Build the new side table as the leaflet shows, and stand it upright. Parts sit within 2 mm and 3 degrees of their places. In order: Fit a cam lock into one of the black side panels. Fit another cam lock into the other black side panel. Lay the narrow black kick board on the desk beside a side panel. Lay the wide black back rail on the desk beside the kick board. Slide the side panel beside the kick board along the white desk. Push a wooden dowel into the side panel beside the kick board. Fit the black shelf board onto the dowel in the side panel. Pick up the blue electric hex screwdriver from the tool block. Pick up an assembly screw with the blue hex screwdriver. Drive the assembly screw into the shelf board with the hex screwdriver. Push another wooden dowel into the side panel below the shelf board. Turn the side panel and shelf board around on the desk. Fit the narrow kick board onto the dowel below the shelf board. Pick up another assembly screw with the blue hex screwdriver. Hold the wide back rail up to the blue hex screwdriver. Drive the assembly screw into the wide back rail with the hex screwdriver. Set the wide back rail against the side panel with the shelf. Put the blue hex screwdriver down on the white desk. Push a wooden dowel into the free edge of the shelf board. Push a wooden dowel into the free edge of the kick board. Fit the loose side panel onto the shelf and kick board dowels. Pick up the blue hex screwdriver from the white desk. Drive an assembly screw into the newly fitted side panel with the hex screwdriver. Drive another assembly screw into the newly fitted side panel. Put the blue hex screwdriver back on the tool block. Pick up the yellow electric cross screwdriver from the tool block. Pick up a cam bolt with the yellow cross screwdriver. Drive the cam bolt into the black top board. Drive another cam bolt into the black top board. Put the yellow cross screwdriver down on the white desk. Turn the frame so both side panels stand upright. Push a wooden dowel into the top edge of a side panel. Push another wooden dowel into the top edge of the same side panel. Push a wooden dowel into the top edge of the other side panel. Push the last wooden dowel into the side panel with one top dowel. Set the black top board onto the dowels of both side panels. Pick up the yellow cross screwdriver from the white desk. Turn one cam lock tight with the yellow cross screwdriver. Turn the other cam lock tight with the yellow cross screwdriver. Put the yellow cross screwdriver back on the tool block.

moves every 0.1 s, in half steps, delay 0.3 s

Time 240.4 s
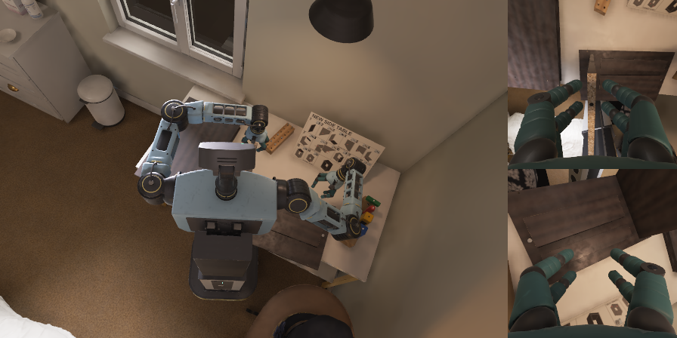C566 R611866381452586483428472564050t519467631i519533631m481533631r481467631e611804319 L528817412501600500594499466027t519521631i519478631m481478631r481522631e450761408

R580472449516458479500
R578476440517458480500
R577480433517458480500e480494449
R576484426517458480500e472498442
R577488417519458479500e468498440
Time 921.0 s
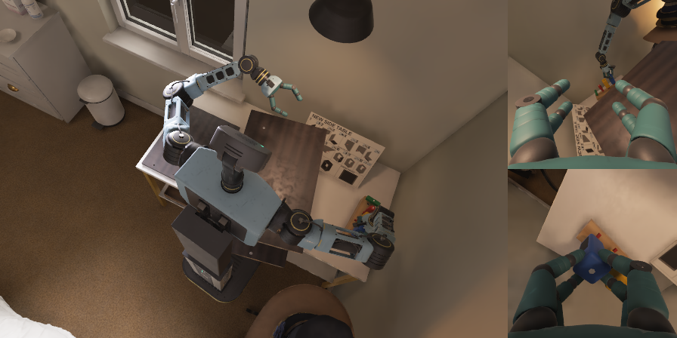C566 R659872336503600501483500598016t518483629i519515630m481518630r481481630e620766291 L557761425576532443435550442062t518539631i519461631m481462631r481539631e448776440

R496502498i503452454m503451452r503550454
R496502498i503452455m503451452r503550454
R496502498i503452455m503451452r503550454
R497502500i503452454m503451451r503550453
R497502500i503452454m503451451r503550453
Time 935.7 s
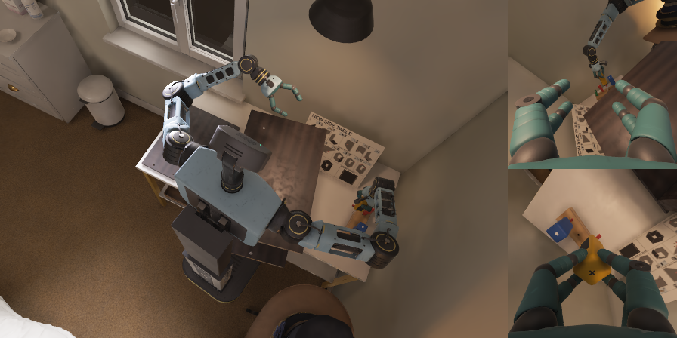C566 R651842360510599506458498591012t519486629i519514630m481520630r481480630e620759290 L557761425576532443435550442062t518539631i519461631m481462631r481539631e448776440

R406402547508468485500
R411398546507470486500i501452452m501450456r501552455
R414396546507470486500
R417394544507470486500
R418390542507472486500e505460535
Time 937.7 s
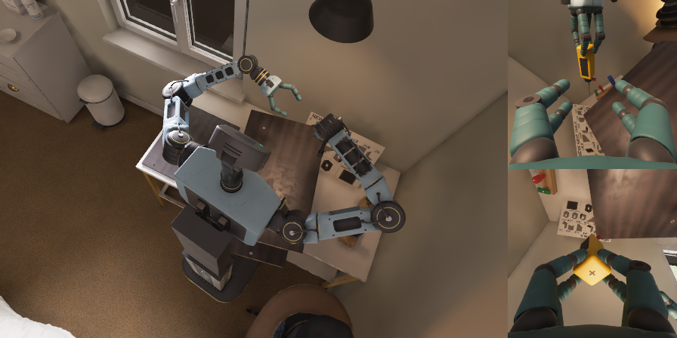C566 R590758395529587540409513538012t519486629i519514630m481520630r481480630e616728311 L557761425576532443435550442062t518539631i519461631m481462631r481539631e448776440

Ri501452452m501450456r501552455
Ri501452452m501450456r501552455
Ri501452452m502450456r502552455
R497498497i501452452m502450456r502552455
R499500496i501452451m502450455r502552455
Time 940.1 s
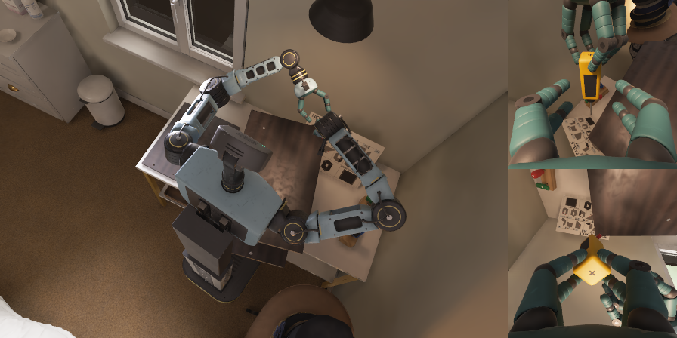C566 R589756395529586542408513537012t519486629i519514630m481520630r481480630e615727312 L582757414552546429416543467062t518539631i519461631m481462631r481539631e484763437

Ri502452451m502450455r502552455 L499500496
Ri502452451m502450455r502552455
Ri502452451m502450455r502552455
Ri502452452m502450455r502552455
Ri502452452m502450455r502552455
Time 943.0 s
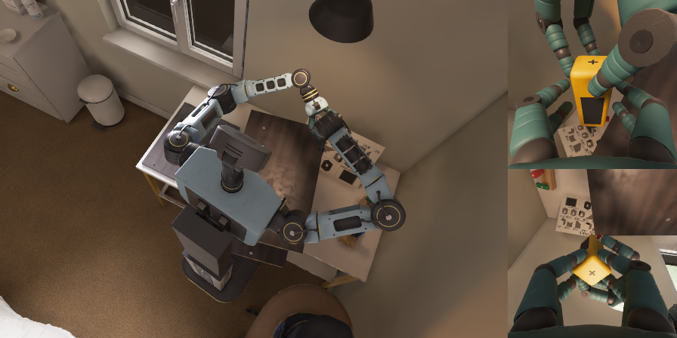C566 R589756396529586542408513537012t519486629i519514630m481520630r481480630e615727312 L592766401552547429416543467062t518539631i519461631m481462631r481539631e492767432

Ri502452451m502450455r502552455 Lt500495500i500505500m500505500r500495500
Rt498532481i502452451m502450455r502552455
Ri502452451m502450455r502552455 Lt500495500m500505500r500495500
Ri502452451m502450454r502552455 Lt500495500i500505500m500505500r500495500
Rt498532480i502452451m502450455r502552455 Lt500495500i500505500m500505500r500495500
Ri502452451m502450455r502552455 Lt500495500i500505500m500505500r500495500
Ri502452451m502450455r502552455 Lt500495500i500506500m500505500r500495500
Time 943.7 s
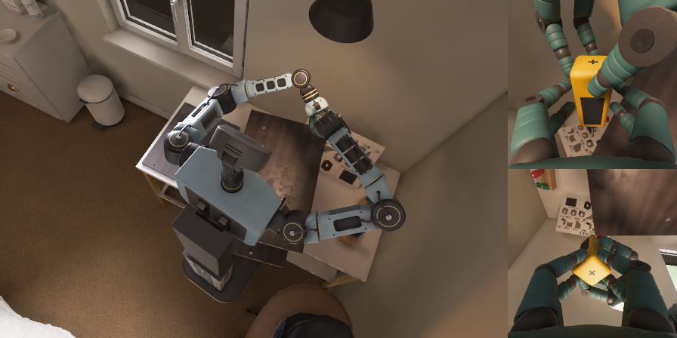C566 R589756396529586542408513537012t519486629i519514630m481520630r481480631e615727312 L592766401552547429416543467053t518535631i519465631m481466631r481535631e492767432

Ri502452451m502450455r502552455 Lt500494500i500506500m500505500r500495500
Ri502452451m502450455r502552455 Lt500499500i500506500m500505500r500495500
Ri502452451m502450455r502552455 Lt500498499i500502499m500502499r500498499
Ri502452451m502450454r502552455 Lt500482494i500526490m500525491r500474491
Ri502452451m502450454r502552455 Lt500466484i500546473m500545474r500454474
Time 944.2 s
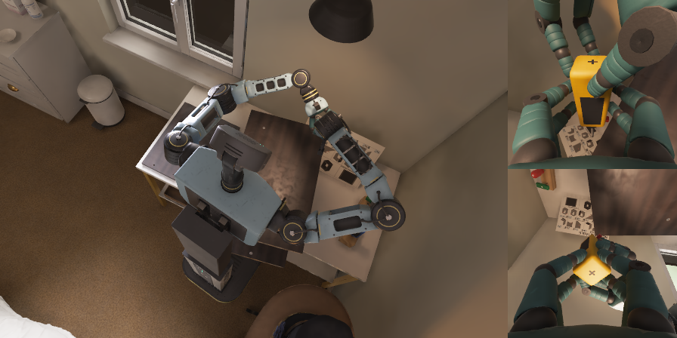C566 R589756396529586542408513537012t519486629i519514630m481520630r481480631e615727312 L592766401552547429416543467039t518528632i519473632m481473631r481528631e492767432

Ri502452451m502450454r502552455 Lt500458476i500555457m500554458r500445458
Ri502452451m502450454r502552455
Ri502452451m502450454r502552455 Lt500460477
Ri502452451m502450455r502552455 Lr500447459
Ri502452451m502450455r502552455
Ri502452451m502450455r502552455
Ri502452451m502450455r502552455
Ri502452451m502450455r502552455
R496500498t499525487i502459467m502457470r502544470
Rt499509496i501483492m501483493r501518493
Rt500499500i500501500m500501500r500499500
Rt500497500i500503500m500503500r500497500
Rt500496500i500504500m500504500r500496500
Rt499484501i500518500m500514500r500486500
Rt499481501i500520500m500516500r500485500
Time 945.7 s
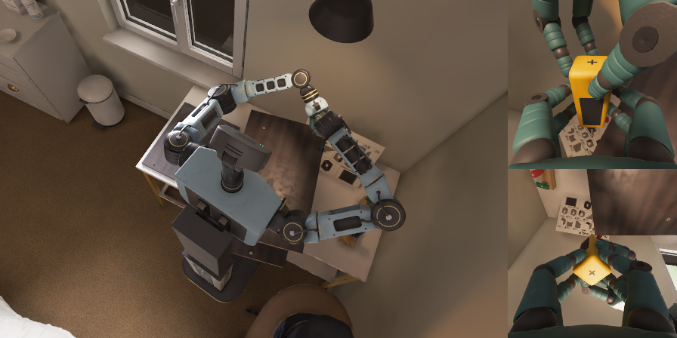C566 R589756396529586542408513537016t519484630i519516631m481522630r481478631e615727312 L592766401552547429416543467034t518525630i519475631m481475630r481525630e492767432

Rt500488501i500514500m500512500r500490500
Rt500497500i500504500m500501500r500499500
Rr500503500
R496498498t500501500
R493494495
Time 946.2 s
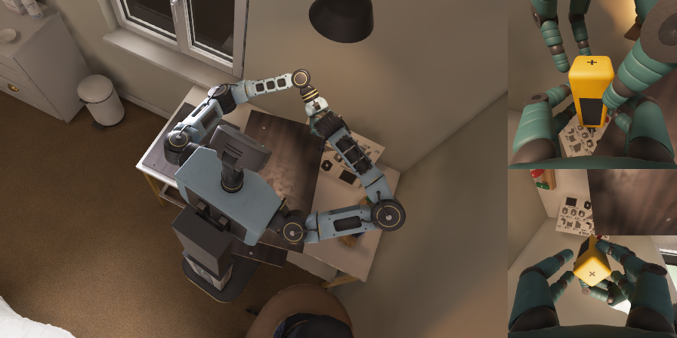C566 R589756396529586542408513537052t519466631i519534631m481537631r481464631e615727312 L592766401552547429416543467034t518525630i519475631m481475630r481525630e492767432

R492488494
R488478489
R486468483
R482456479e489480493
R478450474
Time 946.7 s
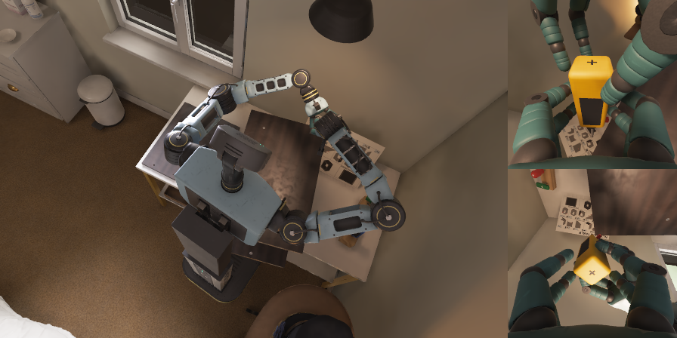C566 R589755395529586542408513537050t519467631i519534631m481534631r481467631e615727312 L592766401552547429416543467034t518525630i519475631m481475630r481525630e492767432

R477446472
R477446472 Lt501461478i500554457
R481454477
R486464483
R491478489
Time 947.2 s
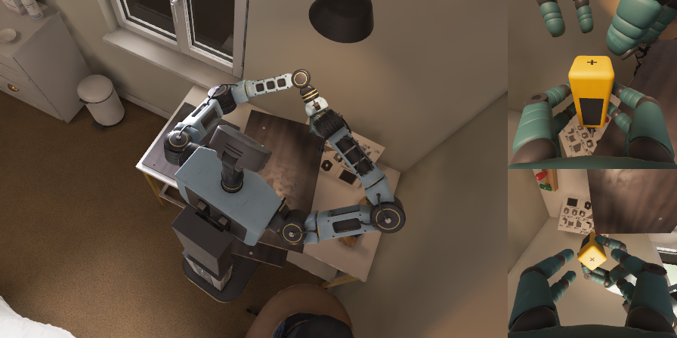C566 R585746391529586542408513537050t519467631i519533631m481534631r481467631e613724310 L592766401552547429416543467034t518525630i519475631m481475630r481525630e492767432

hold
R495496497
hold
hold
hold
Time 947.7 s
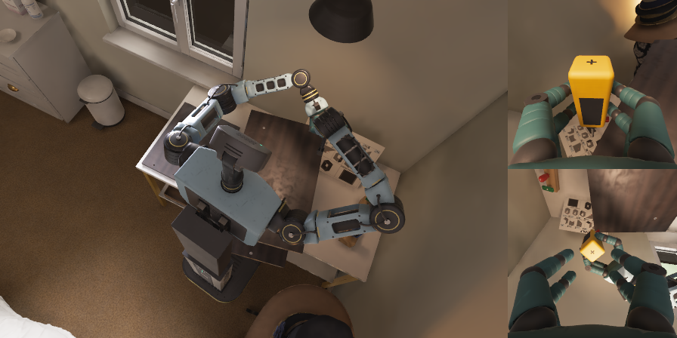C566 R584740388529586542408513537050t519467631i519533631m481534631r481467631e612721309 L592766401552547429416543467034t519525630i519474631m481475630r481525630e492767432

hold
R494498500
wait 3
B500501499
B499508494
B498522484
L490496501500500500500 B497537473
B496548464
R478496508 B496554461
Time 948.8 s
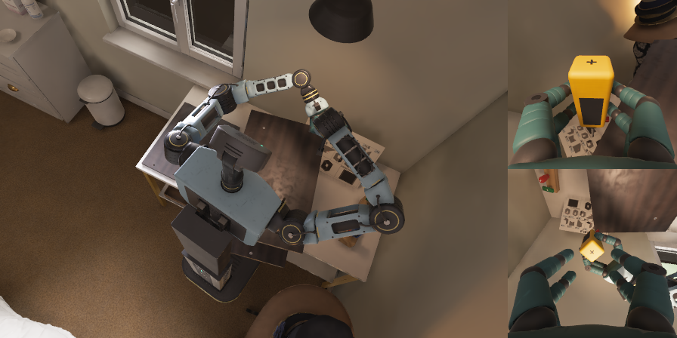C566 R584741388529586542408513538050t519467631i519533631m481534631r481467631e611721310 L592766401551547428416543468034t519525630i519474631m481475630r481525630e491767433

B496553462
B496546467
B497533475
B498518486
B504507496
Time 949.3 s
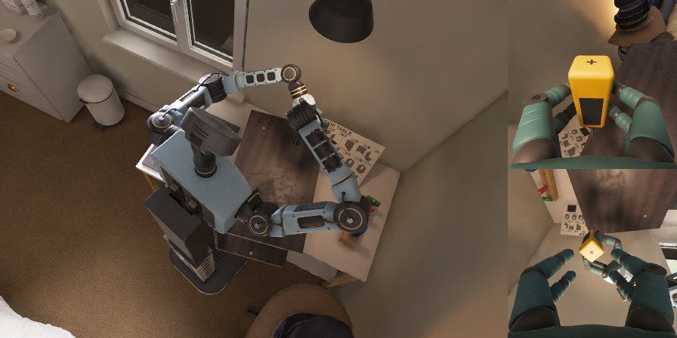C566 R566740391535586538414514549050t519467631i519533631m481534631r481467631e588721309 L577765403542546422413543478034t519525630i519475631m481475630r481525630e484767445

B513506500
B525511501
B535518500
Lt499461479i500554456 B543522500
B546524500
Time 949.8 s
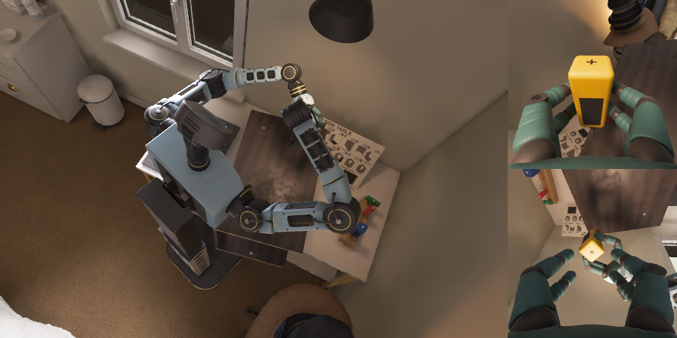C566 R566740391535586537415512552050t519467631i519533631m481534631r481467631e580722310 L577765403539547421412543482034t519525630i519474631m481475630r481525630e483766451

B545523501
B539520500
B531516500
B520510500
B509504500
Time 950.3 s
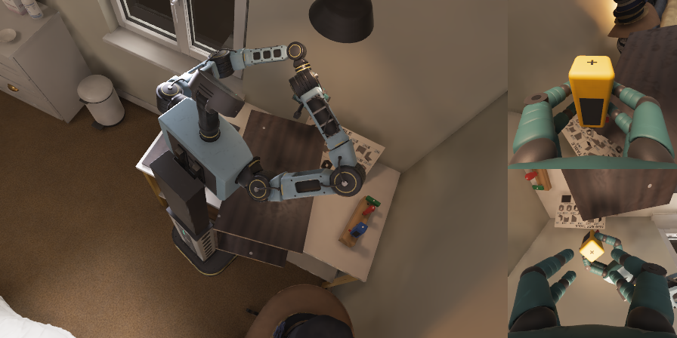C566 R573741420535586536415513552050t519467631i519533631m481534631r481467631e587721333 L584766431540546421412543481034t518525630i519475631m481475630r481525630e489767474

hold
hold
hold
hold
hold
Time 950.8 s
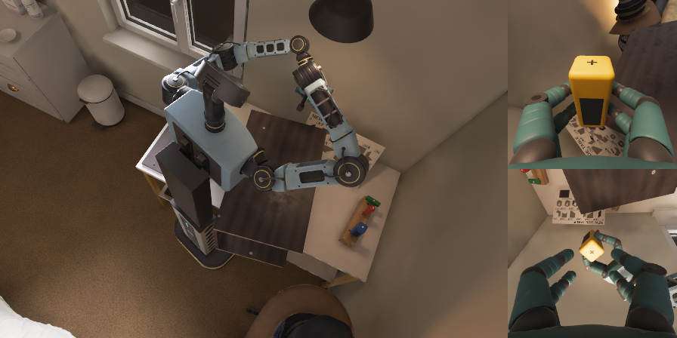C566 R575740424536586537415513552050t519467631i519533631m481534631r481467631e590721342 L586765436539547421412543482034t518525630i519475631m481475630r481525630e492767484

hold
hold
hold
hold
hold
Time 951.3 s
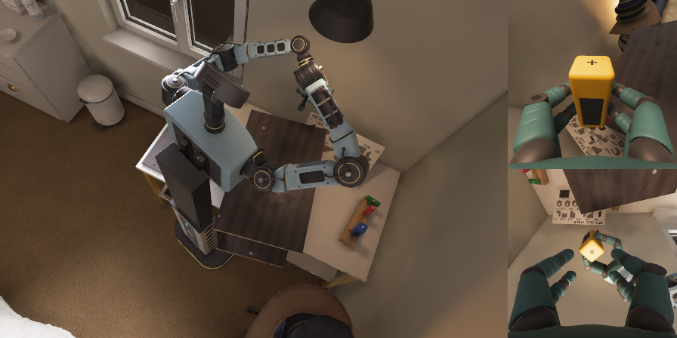C566 R576741425535586536415513552050t519467631i519533631m481534631r481467631e590721342 L587766436539547421412543481034t518525630i519475631m481475630r481525630e493767483

hold
hold
R496500501 L496500501
R494510500e501512502 L494510500e502512499
R493526498e501530502 L493526498e502528499
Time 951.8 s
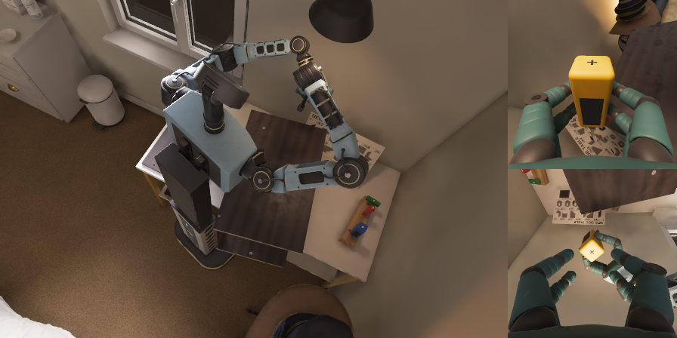C566 R575740424535586537415513552050t519467631i519533631m481534631r481467631e590721342 L586766436539547421412543482034t518525630i519475631m481475630r481525630e492767484

R496544498e501546502 L496542498e502544499
R496552498e501554502 L496550498e503552497
R497546500e500550503 L497546500e503548497
R497532500e500534503 L496530501
Lt501461480m500554457r500447458
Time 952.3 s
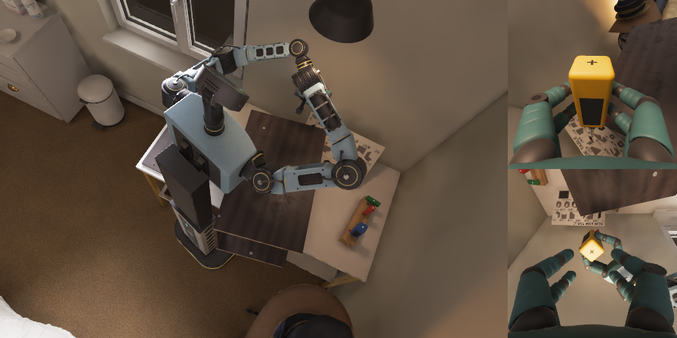C566 R575745424536586537415513552050t519467631i519533631m481534631r481467631e590725342 L586771436539547421412543481034t518525630i519475631m481475630r481525630e492770484

hold
hold
hold
hold
hold
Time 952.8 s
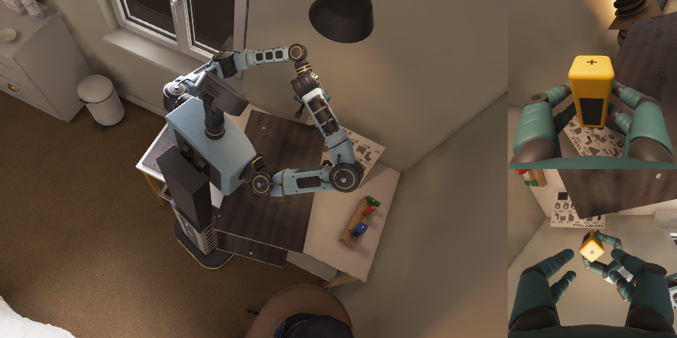C566 R575751424535586537415513552050t519467631i519533631m481534631r481467631e590731342 L586776436539547421412543481034t519525630i519475631m481475630r481525630e492777484

L496512511497492500500
R494498500 L494528524494484500500
L492548540490472501500
L491562555487466500500
L490574563486460502500
L491578567484458500500
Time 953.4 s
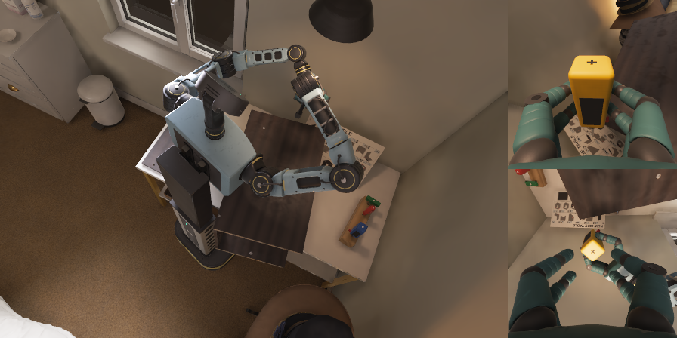C566 R576751424535586537415513552050t519467631i519533631m481534631r481467631e590731342 L586778437542546422412543478034t519525630i519475631m481475630r481525630e491778485

L493582569484456500500
L494582568484454500500e432548515
L493582566483454501500
L493582566483454501500
L493582566483456501500
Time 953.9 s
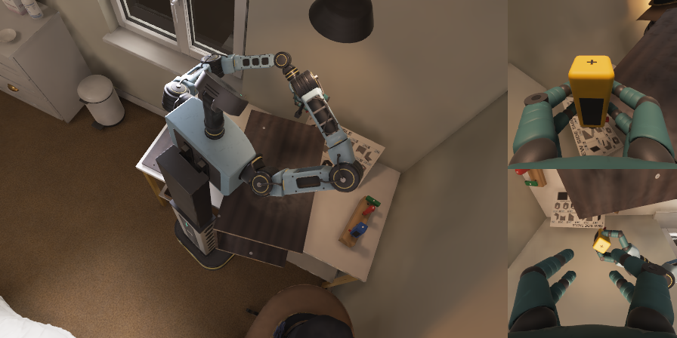C566 R575750425535586537415513552050t519467631i519533631m481534631r481467631e590731342 L586792450562539432422539451034t519525630i519475631m481475630r481525630e477790490

L493582566484456500500
L494582568486454502500
L494582568486454502500
L496580566484454500500
L494580565484454500500e475518495
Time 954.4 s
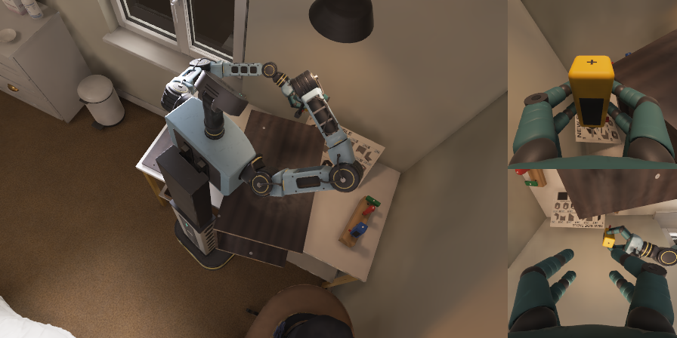C566 R575750425535586537415513552050t519467631i519533631m481534631r481467631e590731342 L586808463579533449440531427034t519525630i519475631m481475630r481525630e465799491

L494582565483454501500e483512496
L496582566484454503500e492508496
L496580566484454500500e497528481
L499578564484454500500e501558457
L499578564484454500500
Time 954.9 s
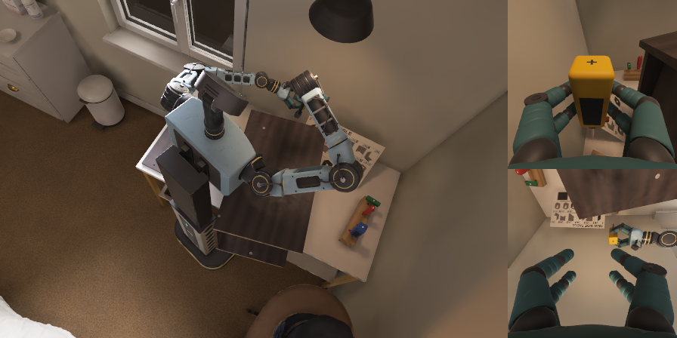C566 R575751425535586536415513552050t519467631i519533631m481534631r481467631e590731342 L586826479593529476469521407034t519525630i519475631m481475630r481525630e458804490

L497580565484454500500
L496580566486454502500
L496578561486456502500
L496570548487464503500
L497564534491474502500
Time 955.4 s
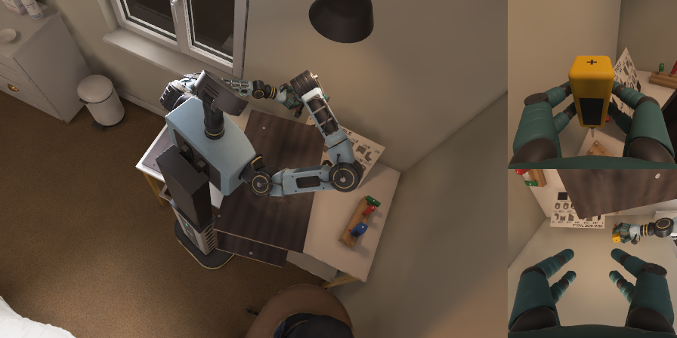C566 R575751425535586536415513552050t519467631i519533631m481534631r481467631e590731342 L586843493596528502500509400034t519525630i519475631m481475630r481525630e458815481

L497558518496484501500
L499556508
L497554503
L497550500
L496534501
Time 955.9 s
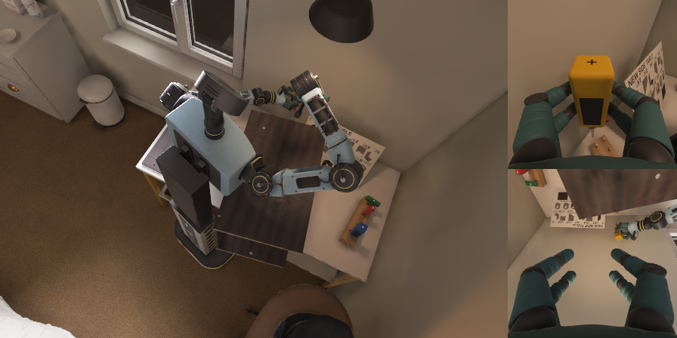C566 R575751425536586536415513552050t519467631i519533631m481534631r481467631e590731342 L585857503593529521522502402034t519525630i519475631m481475630r481525630e462825468

L497516500
hold
hold
hold
hold
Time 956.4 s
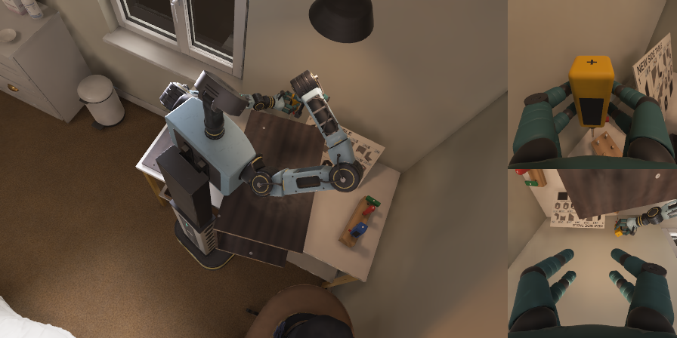C566 R575751425536586536415513552050t519467631i519533631m481534631r481467631e590731342 L585867504593529523524501403034t519525630i519475631m481475630r481525630e466823469

Lt499462481r501447458
hold
L499494498
hold
hold
hold
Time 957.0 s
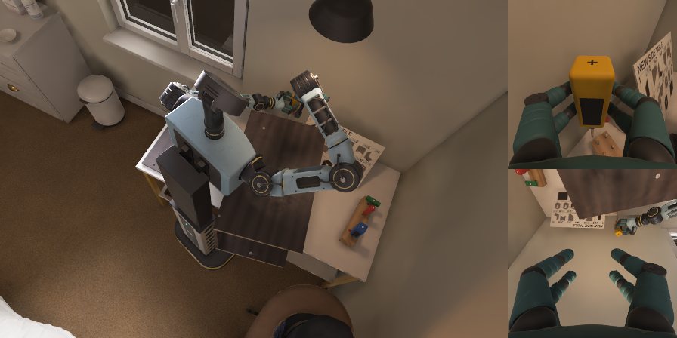C566 R575751425535586536415513552050t519467631i519533631m481534631r481467631e590731342 L586867504593530523524501403034t518525630i519475631m481475630r481525630e466823469

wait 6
L494500490499500498500
L492502484
L489504478
L489504478500500497500
L492504481
L493506485499500496500
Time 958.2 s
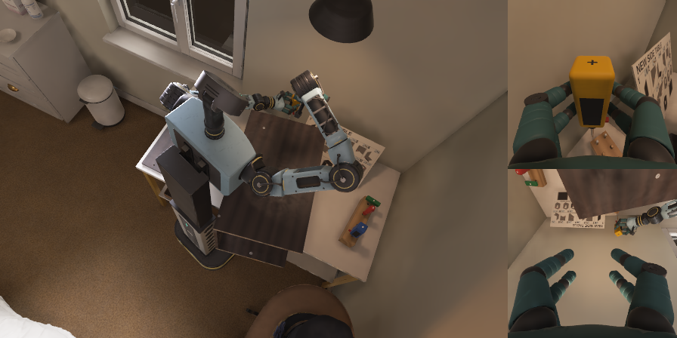C566 R575751425535586536415513552050t519467631i519533631m481534631r481467631e590731342 L585867503593529523524501403034t518525630i519475631m481475630r481525630e465824469

L495506491
L496508495
L497504497500500500500
hold
hold
